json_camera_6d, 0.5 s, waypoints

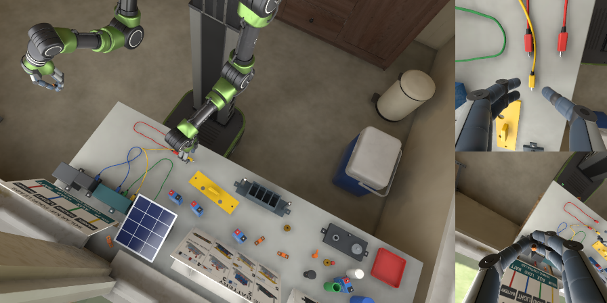R -622 -235 1134, -8 38 92, 98 -12 13, 4, tips 0 -10 146, 12 11 146, -12 12 147. L -173 14 1440, -9 49 87, 55 -70 45, 34, tips 0 26 146, 12 -25 147, -12 -25 147. Base. Camera 2175, 8 -35 -93
{"right": {"position": [-0.622, -0.235, 1.134], "rotation": [-0.164, -0.916, 0.367, 0.983, -0.122, 0.134], "gripper": 0.004, "thumb": [0.000, -0.010, 0.146], "index": [0.012, 0.011, 0.146], "middle": [-0.012, 0.012, 0.147]}, "left": {"position": [-0.173, 0.014, 1.440], "rotation": [-0.832, -0.516, 0.205, 0.548, -0.705, 0.450], "gripper": 0.034, "thumb": [0.000, 0.026, 0.146], "index": [0.012, -0.025, 0.147], "middle": [-0.012, -0.025, 0.147]}, "base": [0.000, 0.000, 0.000]}

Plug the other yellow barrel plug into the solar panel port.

{"right": {"position": [-0.622, -0.235, 1.134], "rotation": [-0.164, -0.916, 0.367, 0.983, -0.122, 0.135], "gripper": 0.000, "thumb": [0.000, -0.004, 0.144], "index": [0.012, 0.008, 0.145], "middle": [-0.012, 0.004, 0.144]}, "left": {"position": [-0.179, 0.018, 1.453], "rotation": [-0.846, -0.497, 0.193, 0.532, -0.767, 0.358], "gripper": 0.034, "thumb": [0.000, 0.026, 0.146], "index": [0.012, -0.025, 0.147], "middle": [-0.012, -0.025, 0.147]}, "base": [0.000, 0.000, 0.000]}
